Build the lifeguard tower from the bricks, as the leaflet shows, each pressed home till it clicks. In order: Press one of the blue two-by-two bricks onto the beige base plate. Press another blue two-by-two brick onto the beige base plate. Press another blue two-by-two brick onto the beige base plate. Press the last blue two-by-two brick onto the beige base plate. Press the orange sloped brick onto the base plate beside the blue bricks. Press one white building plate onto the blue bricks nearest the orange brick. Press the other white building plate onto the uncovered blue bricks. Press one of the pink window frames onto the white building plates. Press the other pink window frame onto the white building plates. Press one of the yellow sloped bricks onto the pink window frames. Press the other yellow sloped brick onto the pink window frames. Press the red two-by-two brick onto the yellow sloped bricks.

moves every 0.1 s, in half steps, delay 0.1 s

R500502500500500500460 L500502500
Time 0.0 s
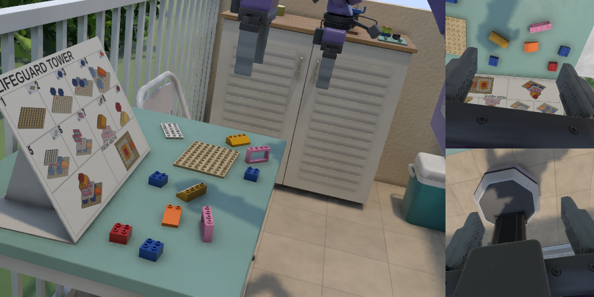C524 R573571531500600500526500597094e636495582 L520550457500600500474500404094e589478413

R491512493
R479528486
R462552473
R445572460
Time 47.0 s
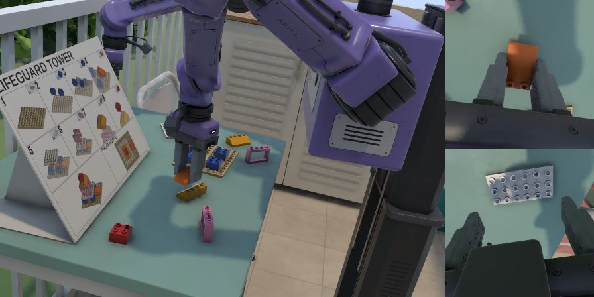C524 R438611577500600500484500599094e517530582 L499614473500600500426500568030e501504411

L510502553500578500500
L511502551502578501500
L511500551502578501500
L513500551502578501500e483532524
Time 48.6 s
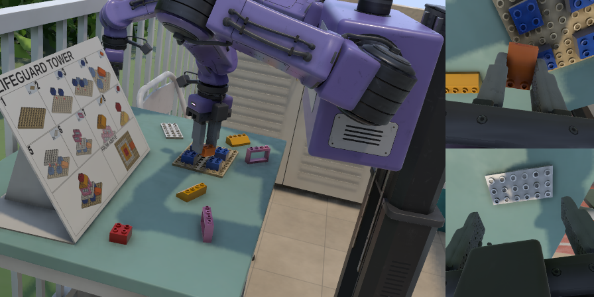C524 R438611577500600500484500599094e517530582 L506613506500600499580500560030e493524432

L511500551502578499500
L510502553502578499500
L512500555502578501500
L515502560500576500500
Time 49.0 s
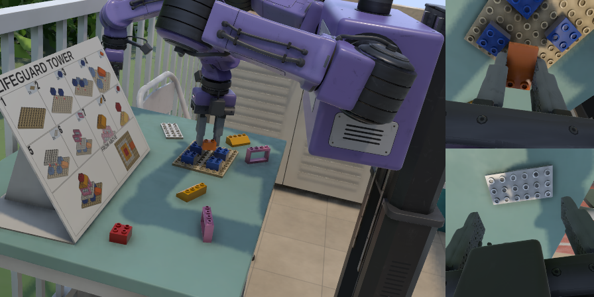C524 R438611577500600500484500599094e517530582 L508613515500600500598500519030e493530437

L517500575500566500500e517536567
L521506591500554500500e524540577
L520524593502534501500
L519542582
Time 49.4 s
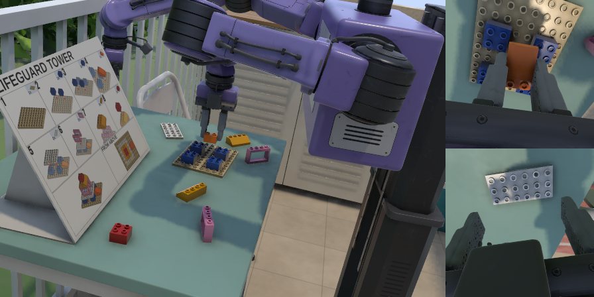C524 R438611577500600500484500599094e517530582 L511613529500600499597499477030e497537451

L512550553
L505544526
L500528506
hold
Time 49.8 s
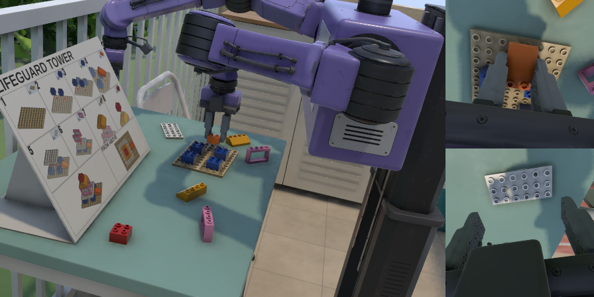C524 R438611577500600500484500599094e517530582 L513620537500600500596500472030e500542458

L500506500500500500500
hold
hold
hold
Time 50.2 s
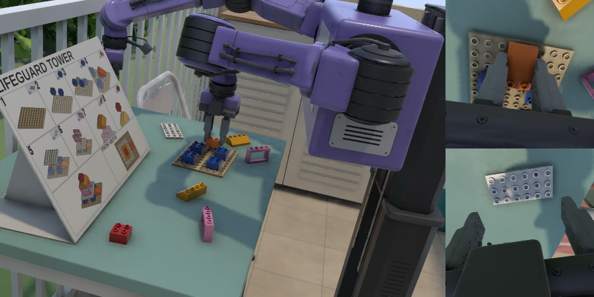C524 R438611577500600500484500599094e517530582 L513621537500600500596500472030e500543458

L501502498
L499506496
L500508494
L500512494
L499514496
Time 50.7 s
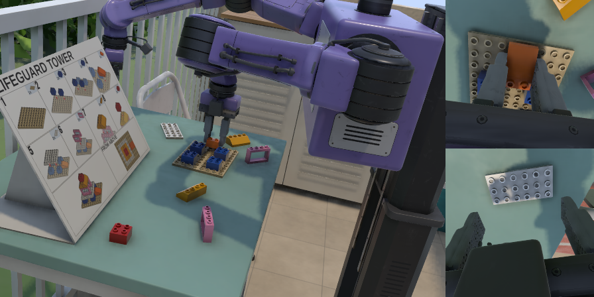C524 R438611577500600500484500599094e517530582 L513622537500600500596500472030e500543458

L501514498
L500514500
L500514500
L500516500
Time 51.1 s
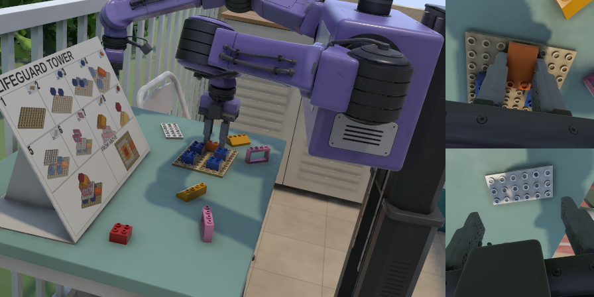C524 R438611577500600500484500599094e517530582 L513624537500600500596500472030e500544458

L500518500
L500522500
L500526500
L500528500e501524498
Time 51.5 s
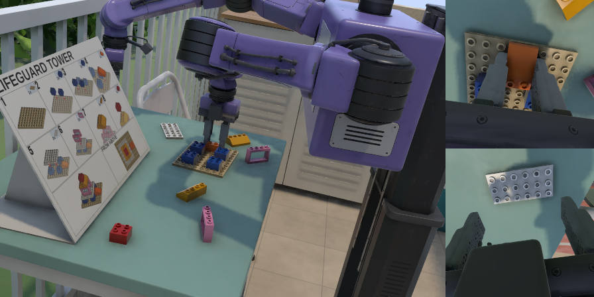C524 R438611577500600500484500599094e517530582 L513624537500600500596500472030e500544458

L500530500e502530501
L500534500e501538496
L498504501e500494500
Le500488500
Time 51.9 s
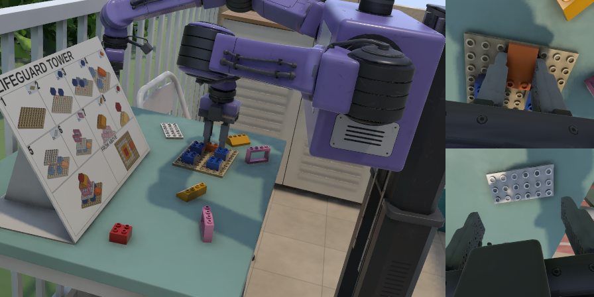C524 R438611576500600500484500599094e517530582 L513625537500600500596500472030e500546458

R497506503
L500504500
hold
hold
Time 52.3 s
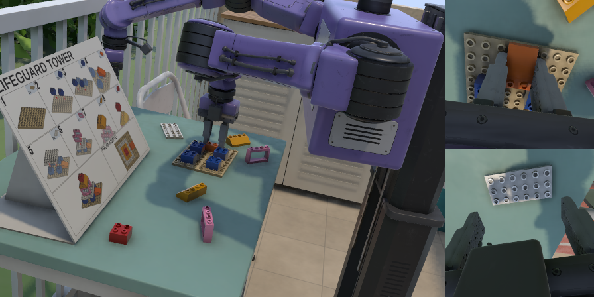C524 R438612577500600500484500599094e517530582 L513625537500600500596500472030e500545458

L501504498500500500540
L501504498500500500540
L501502498500500500538
hold
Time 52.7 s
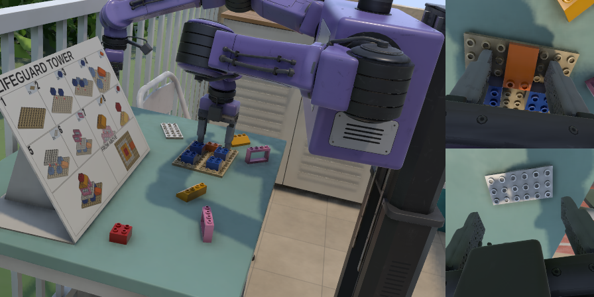C524 R438612577500600500484500599094e517530582 L513625537500600500596500472071e500545458

hold
hold
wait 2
R499514502500502500500 L501482498
R498528501500504500500 L498460491
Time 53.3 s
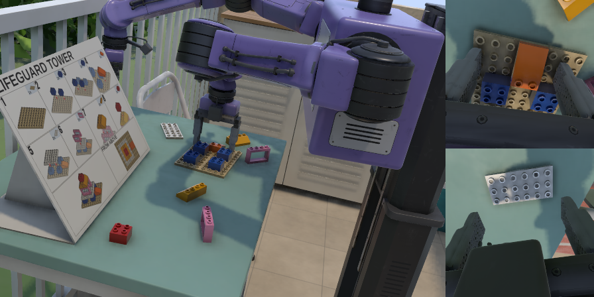C524 R438612577500600500485500599094e517530582 L513625537500600500596500472086e500544458

R497538503500506500500 L489438464
R498536501500506500500 L481430433498498499500e469448431
R498524501 L473434401500490500500e462448403
L468446383498480499500e465448385
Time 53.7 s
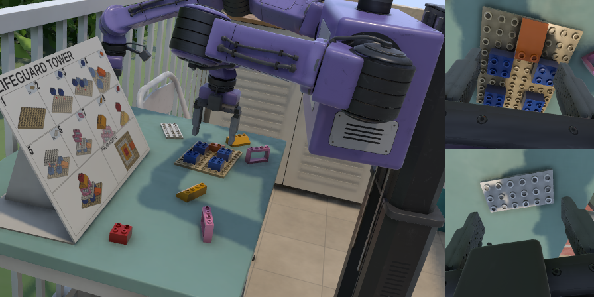C524 R437617577500600500488500599094e516534580 L511614528500600500596501474086e496537448

L465456372500470500500e472448374
R500502500 L464466368499460498500e482454371
L464470366499456498500e492458369
L464472366499454498500e504460366
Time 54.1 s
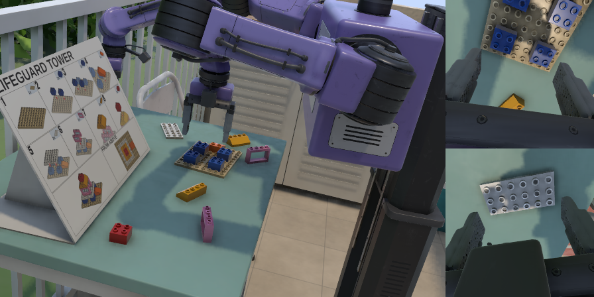C524 R437617577500600500488500599094e516534580 L505607510500600501599501490086e492530433

L464472366498454499500e514462365
L462472365498452499500e525468364
L462472365498452499500
L462472365498454499500
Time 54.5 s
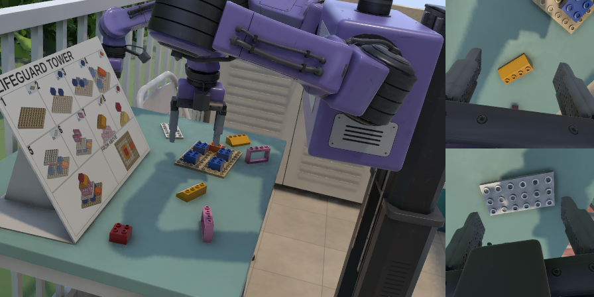C524 R437618577500600500488500599094e516534580 L498602485500600501598500519086e495523404

L464472366498454499500
L464472366498454499500
L464472368498454499500e575500379
L464472368498454499500e581510385
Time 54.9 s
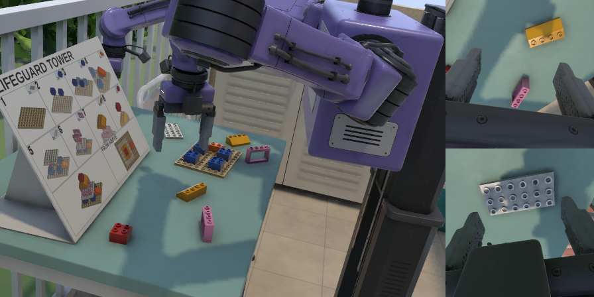C524 R437618577500600500488500599094e516534580 L492596463499600501590500544086e505521383

L464474368498462499500e585522395
L465474370499470498500
L471478388
L476484413
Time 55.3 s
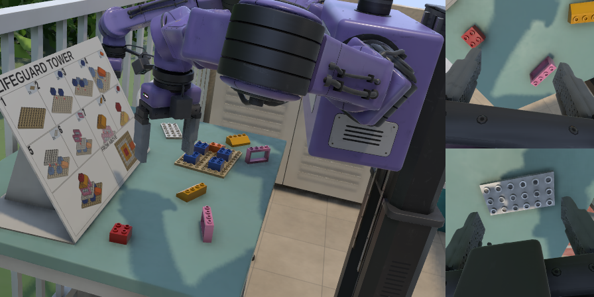C524 R437618577500600500488500599094e516534580 L487592445500600501581500559086e516524369

L486492446
hold
hold
hold
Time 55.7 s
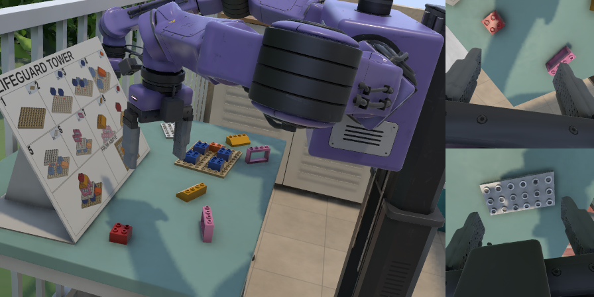C524 R437618577500600500488500599094e516534580 L484590436500600501580499560086e524526362

hold
R500516500
R500530500
R502542501
R500540500
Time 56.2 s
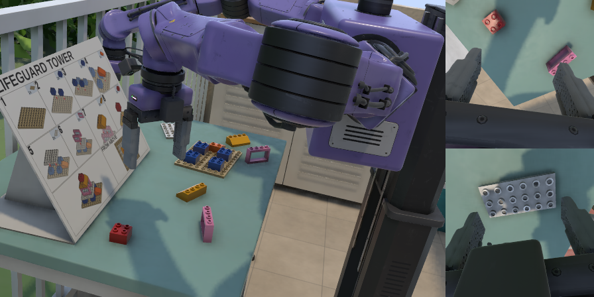C524 R437621577500600500488500599094e515536580 L484590436500600500580500560086e524526362

R502536501
R500526500
R499518502
R500510500
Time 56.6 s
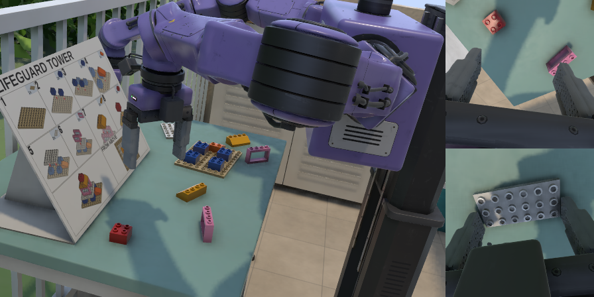C524 R437626577500600500488500599094e515539579 L484590436500600500580500560086e524526362

hold
hold
hold
R500502500500500500460
R500502500500500500460
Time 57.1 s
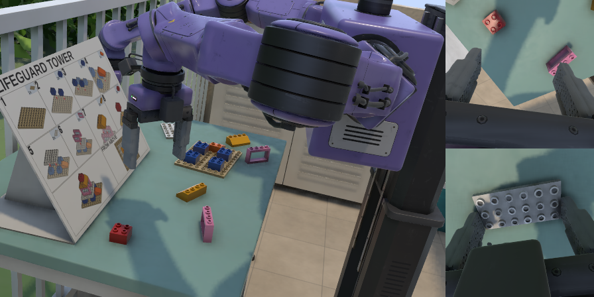C524 R437626577500600500488500599094e515539579 L484590436500600500580500560086e524526362

R500502500500500500460
R500502500500500500490
R500502500500500500490
R500502500500500500490
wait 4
R502486499
R506466493500498500500
R515442475500484500500
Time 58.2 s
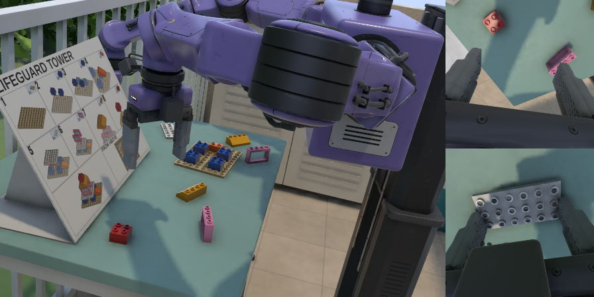C524 R437625577500600500488500599088e515537579 L484590436500600500580500561086e524526362

R526430457500470500500e524440527
R536424437500456500500e531434529
R542426431500450500500e529438524
R538438436501458498500e525448515
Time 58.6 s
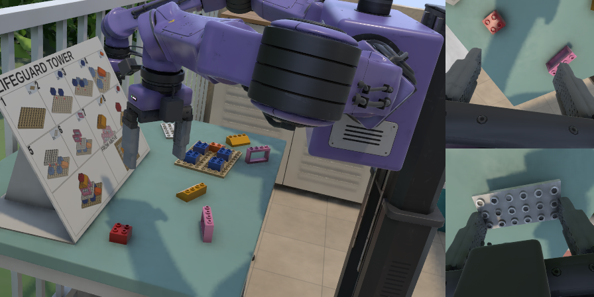C524 R441615572499600500475500597088e518529583 L484590436500600500580500561086e524526362

R533452449501472498500e516462509
R519472468
hold
hold
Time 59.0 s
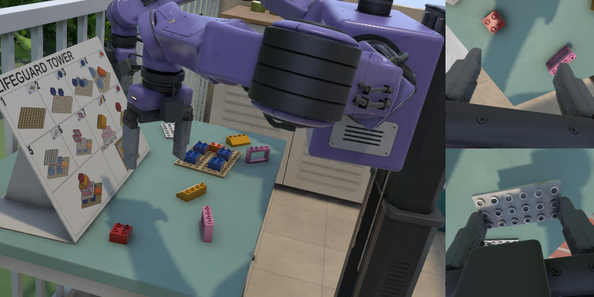C524 R446606562500600501457499590088e522522585 L484590436500600500580500561086e524526362

hold
B499500499
B491500494
B476500484
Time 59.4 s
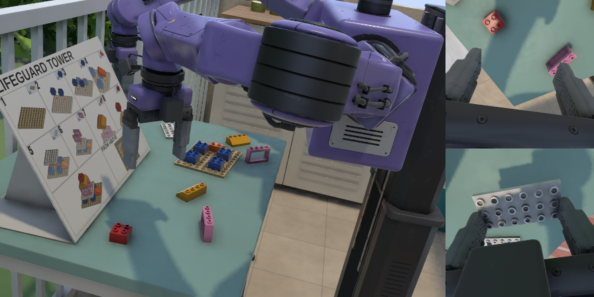C524 R447606562500600500457500590088e523522585 L485591436501600500580499560086e524526362

B459501473
R512496503 L510496503 B448502464
B444502462
B448502466
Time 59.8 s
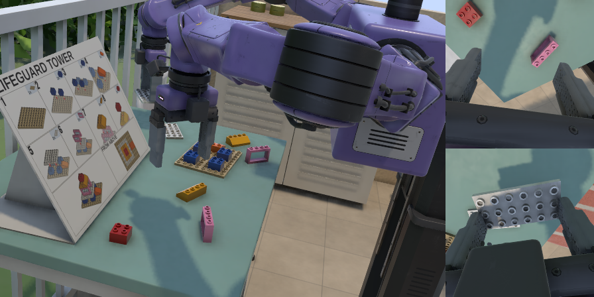C524 R470606570500600500464500593088e542522587 L498590441500600500584500554086e530526364

B459501474
B476501485
R492504498 L494506498
hold
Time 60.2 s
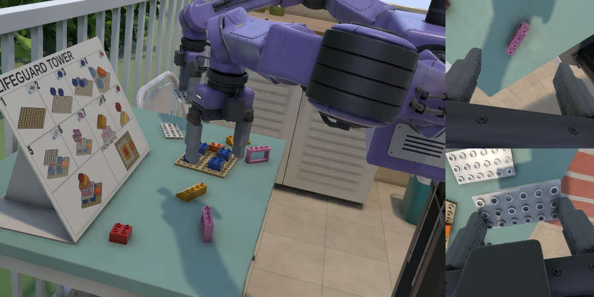C524 R491605575499600500470500595088e568522588 L510590445500600500587500549086e538526367

hold
hold
hold
hold
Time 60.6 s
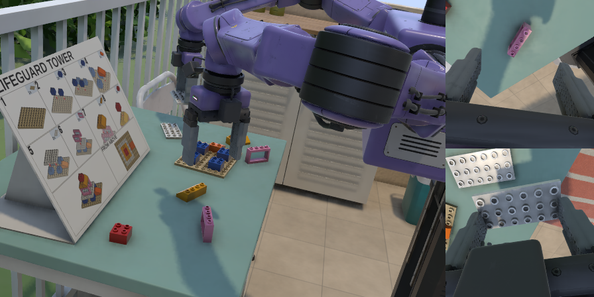C524 R489606575500600500470500595088e567522587 L509590445500600500587499549086e538526367

hold
hold
hold
hold
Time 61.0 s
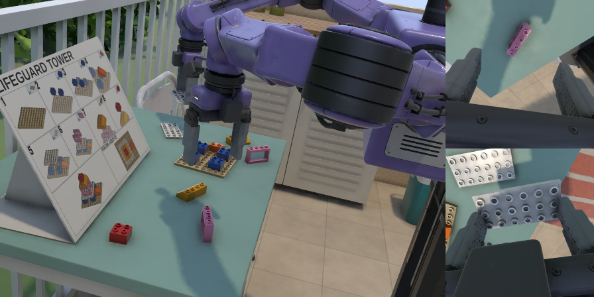C524 R489606575500600500470500595088e567522587 L509590445500600500587500549086e538526366

R510504480500498500500
R520508458500492500500
R531510434500474500500
R537512419500454500500
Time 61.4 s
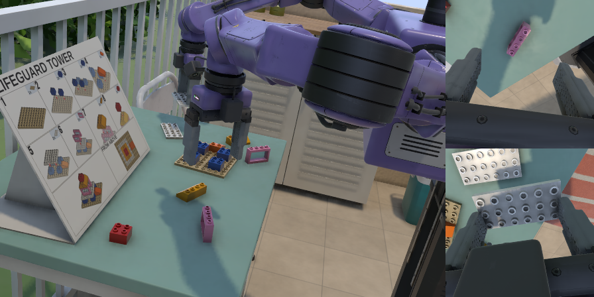C524 R492606570500600500465499594088e568520587 L509590445500600500587500549086e538526366

R541512412500438500500
R541512410500432500500e503500503
R541514412498430499500
R540514414499430498500
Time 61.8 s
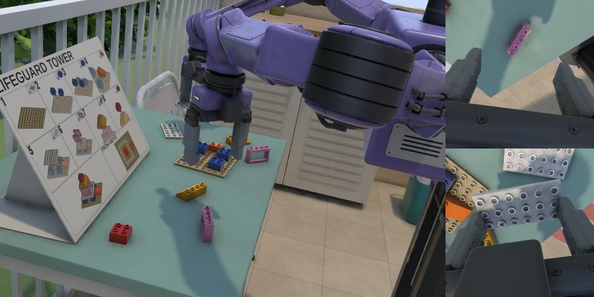C524 R498608557499600501438499578088e568519587 L509590445500600500587500549086e538526366

R538514413499428498500
R539514411500430500500
R542516408500434500500e483506485
R542518408500444500500e482506483
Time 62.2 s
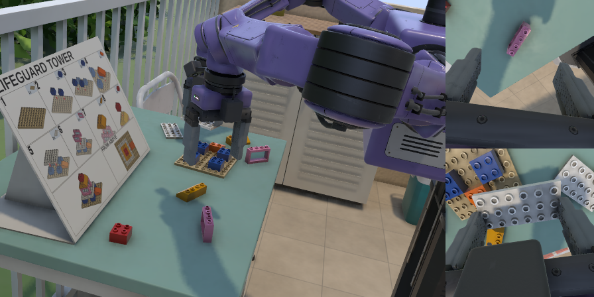C524 R505610540500600501410500543088e566520585 L509590445500600500587500549086e538526366

R537524417500462500500
R531528434
R520530458
R510528478
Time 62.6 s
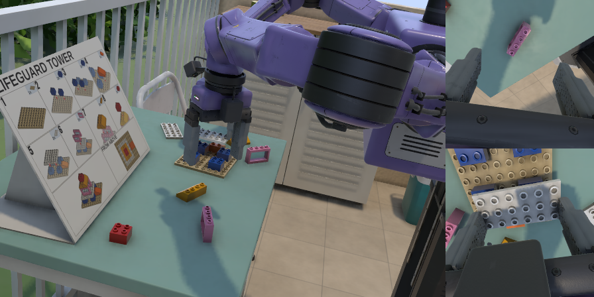C524 R510613529500600501404500527088e563521582 L509590445500600500587500549086e538526366

R504520493498500499500
hold
hold
hold
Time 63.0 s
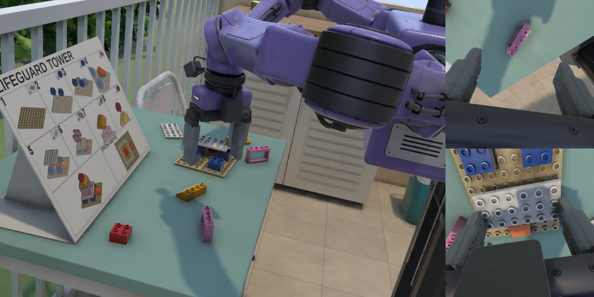C524 R511616527500600500404500527088e562522581 L509590445500600500587500549086e538526366

hold
R506504500500504500500
R512506501500508500500
R512508501
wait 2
